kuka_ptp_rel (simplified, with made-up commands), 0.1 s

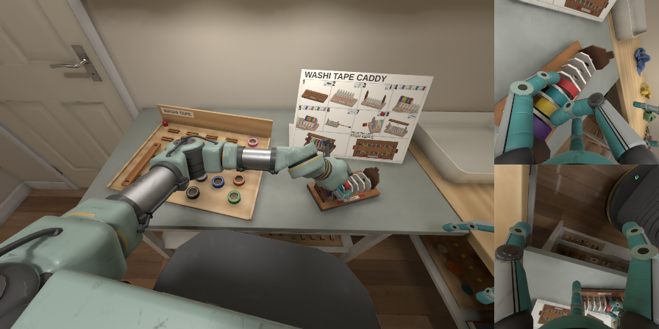R joints 84 94 -85 124 -125 108 86, 303 -470 101, 0 0 -100, 0 100 0, 142, tips 0 -82 147, 71 41 147, -71 41 147. L joints 67 6 -84 98 -155 60 18, 494 -219 70, 35 -70 -63, 28 -56 78, 51, tips 0 -28 102, 33 -19 148, -31 -17 147. Torso joints 317. Base. Head 12 50. Camera 100 12 548, 63 13 -76, 20 -98 0

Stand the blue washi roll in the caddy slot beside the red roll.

L: GRIP(55.9)
L: SET_thumb({thumb_x 0.0, thumb_y 0.1, thumb_z -1.0})
L: SET_index({index_x 1.5, index_y -0.5, index_z -1.0})
L: SET_middle({middle_x -0.8, middle_y -1.1, middle_z -0.6})
